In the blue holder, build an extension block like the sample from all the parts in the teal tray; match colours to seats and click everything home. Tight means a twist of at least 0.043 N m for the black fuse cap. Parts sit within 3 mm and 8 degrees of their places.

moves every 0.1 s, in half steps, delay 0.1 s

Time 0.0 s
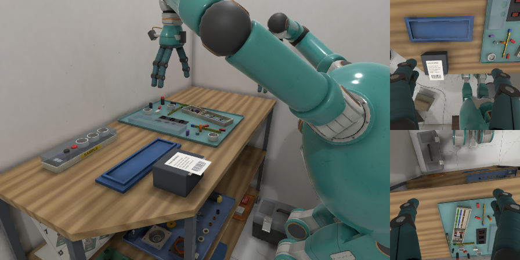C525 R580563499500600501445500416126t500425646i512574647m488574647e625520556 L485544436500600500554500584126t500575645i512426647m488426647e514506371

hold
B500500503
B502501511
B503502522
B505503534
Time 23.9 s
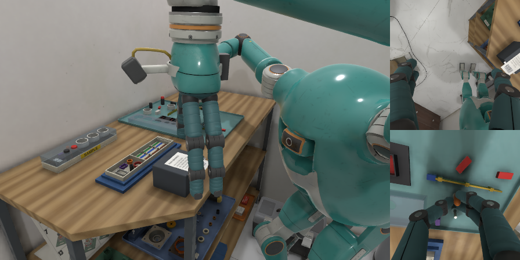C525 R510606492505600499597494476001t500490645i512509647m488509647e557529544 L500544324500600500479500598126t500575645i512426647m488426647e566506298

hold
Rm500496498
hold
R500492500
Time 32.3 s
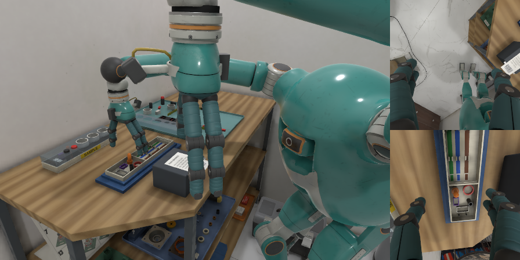C525 R450594424507600497587492452117t500432648i512567649m488565650e498541479 L500544324500600500479500598126t500575645i512426647m488426647e566506298

hold
Rt500504500i500497500m500497500
R500500509t500512500i500488500m500489500
R500500518t500512500m500489500
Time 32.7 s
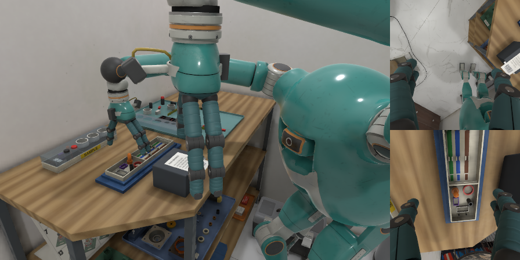C525 R450594424507600497587492452126t500426646i512573647m488573647e498541479 L500544324500600500479500598126t500575645i512426647m488426647e566506298

R502500526t500510499i500490499m500490499
R502500530t500507499i500490499m500490499
R503500538t500506500i500489500m500490500
R505502543t500505500i500488500m500488500
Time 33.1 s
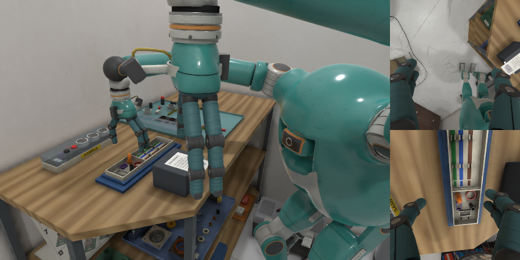C525 R450594429507600497587492452101t500440645i512559647m488559647e498541483 L500544324500600500479500598126t500575645i512426647m488426647e566506298

R504502549t500506500i500488499m500488499e512490542
R504500554t500507500i500488495m500489496e514488543
R505498556501500503500t500508500i500488490m500488490e513496545
R505502556t500508499i500487485m500487485e515500546
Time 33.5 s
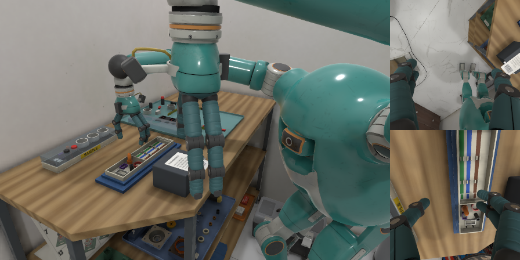C525 R451594439507600497587492452080t500447646i512544645m488544646e501539492 L500544324500600500479500598126t500575645i512426647m488426647e566505298

R504502558t500509496i500489488m500489488
R504500558500498500500t500509492i500490493m500490493
R505500556t500509489i500490498m500490498
R505500556t500512487i500488499m500489499
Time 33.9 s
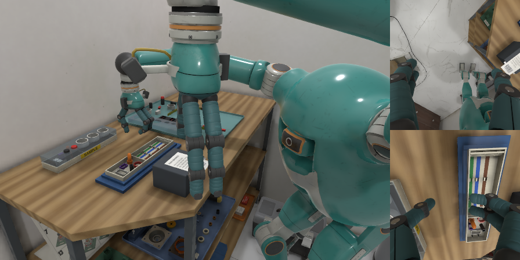C525 R452594452506600497588494453054t500458642i512529631m488530631e504539502 L500544324500600500479500598126t500575645i512426647m488426647e566506298

R506502559502500501500t500511491i500490500m500489500
R506502559t500509495i500495500m500495500
R505500556t500506499i500497500m500496500
R505500556502498501500t500505500i500498500
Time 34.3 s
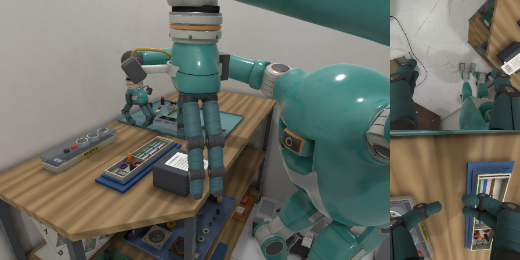C525 R453594464505600498588494453030t500471629i512518631m488518631e509539511 L500544324500600500479500598126t500575645i512426647m488426647e566506298

R504502558501498503500t500508500e526490533
R504502558m500499500
R504502558t500506500
R505504556t500500499
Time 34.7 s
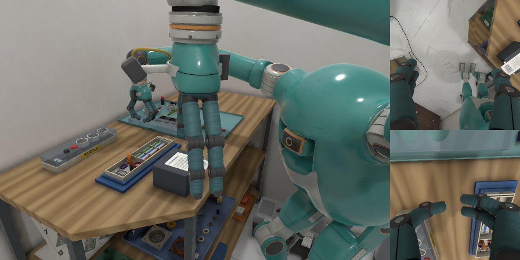C525 R454595477504600498589496454021t500479630i512516631m488517631e514538518 L500544324500600500479500598126t500575645i512426647m488426647e566506298

R505502556502500501500t500501499i500498499m500498499
R506502559t500502500i500500501m500499500
R504502558t500502500i500499500
R505504556501500503500t500503499i500498499m500498499
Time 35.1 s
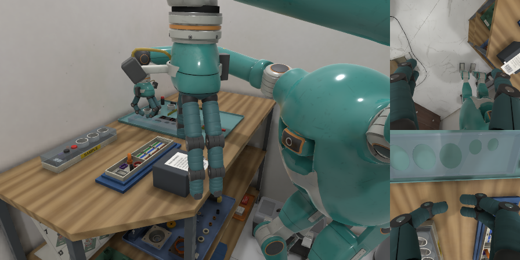C525 R455595489503600499589496454017t500481629i512515630m488515630e519538524 L500544324500600500479500598126t500575645i512426647m488426647e566506298

R505504556t500501500i500501500m500501500
R506502559502498501500i500501500m500501500
R506502559t500500501
R504502558
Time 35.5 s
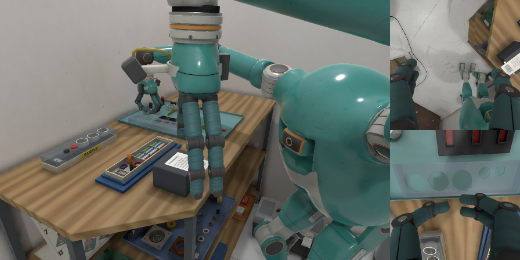C525 R456596502502600499589498454015t500483629i512515630m488515630e524538529 L500544324500600500479500598126t500575645i512426647m488426647e566506298

R505504556
R505504556501500503500
R504502558
R506502559
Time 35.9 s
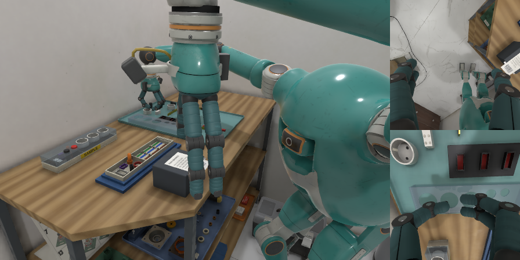C525 R457597516501600499589499454016t500483629i512516630m488516630e529537533 L500544324500600500479500598126t500575645i512426647m488426647e566506298

R505502556
R505504556502498501500
R505504552e512494506
R504504549e512492504
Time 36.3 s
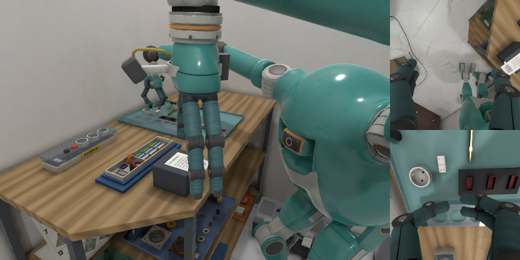C525 R458597527501600499589499455016t500483629i512516630m488516630e531537534 L500544324500600500479500598126t500575645i512426647m488426647e566506298

R504504545
R504506540
R504508536
R502510530
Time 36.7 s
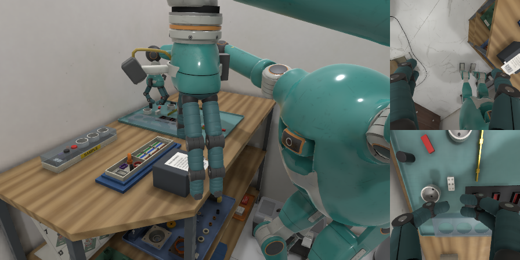C525 R459598537501600500589499455016t500483629i512516630m488516630e533537535 L500544324500600500479500598126t500575645i512426647m488426647e566506298

R501514521
R501518512
R500518504
R499514502
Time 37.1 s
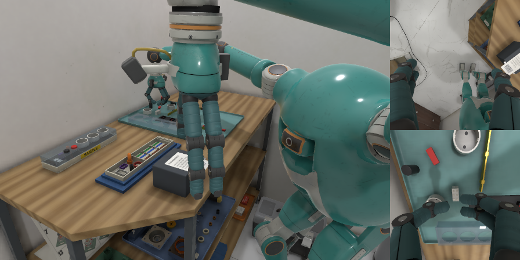C525 R459601541501600500589499455016t500483629i512516630m488516630e533538535 L500544324500600500479500598126t500575645i512426647m488426647e566506298

R500510500
hold
hold
hold
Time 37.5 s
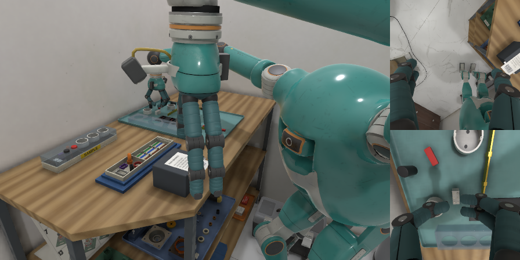C525 R459603542501600500589499455016t500483629i512516630m488516630e533538535 L500544324500600500479500598126t500575645i512426647m488426647e566506298

R501508498
R501518498
R501524498499498502500
R501524498
R502518501500500500500
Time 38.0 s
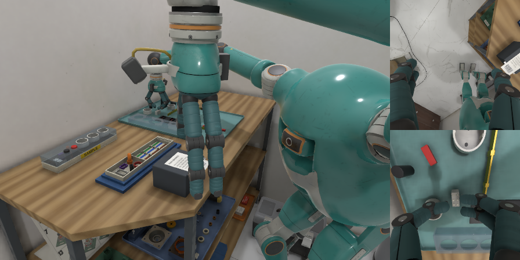C525 R459607541500600500590500456016t500483629i512516630m488516630e533539536 L500544324500600500479500598126t500575645i512426647m488426647e566506298

R500514500
hold
hold
Rt500505500i500496500m500496500
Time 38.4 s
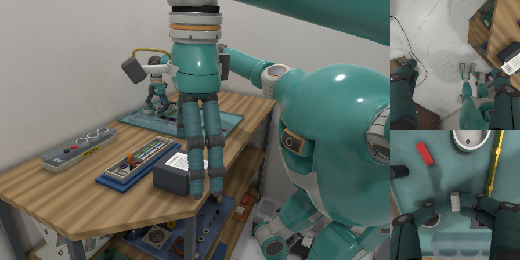C525 R459610541500600500590500456016t500483629i512516630m488516630e533540536 L500544324500600500479500598126t500575645i512426647m488426647e566506298

Ri500495500m500495500
Rt500505500
Rt500504500i500495500m500495500
Rt500500499i500499499m500499499
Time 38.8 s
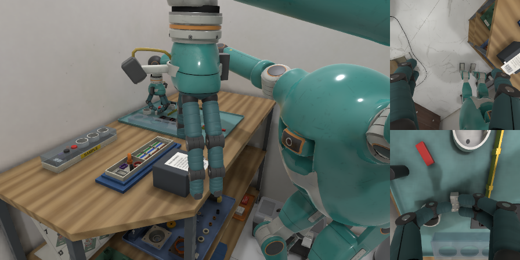C525 R459610541500600500590500456008t500487630i512512631m488512631e533540536 L500544324500600500479500598126t500575645i512426647m488426647e566506298

Rt500504497i500496498m500496498
Rt500507494i500494496m500494496
Rt500509494i500493496m500493496
Rt500510494i500492496m500492496
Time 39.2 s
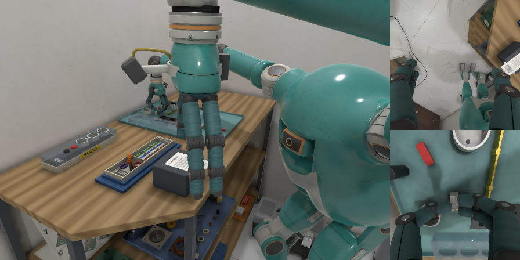C525 R459610541500600500590500456008t500486630i512512631m488512630e533540536 L500544324500600500479500598126t500575645i512426647m488426647e566506298

hold
hold
R500484500
R499466497
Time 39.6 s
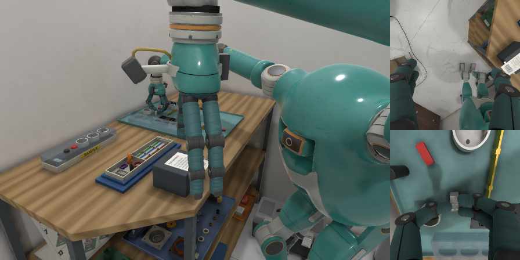C525 R459610541500600500590500456008t500487630i512512631m488512631e533540536 L500544324500600500479500598126t500575645i512426647m488426647e566506298

R497452480502502501500
R495450457500504500500
R493464429501512498500
R490480405499522497500
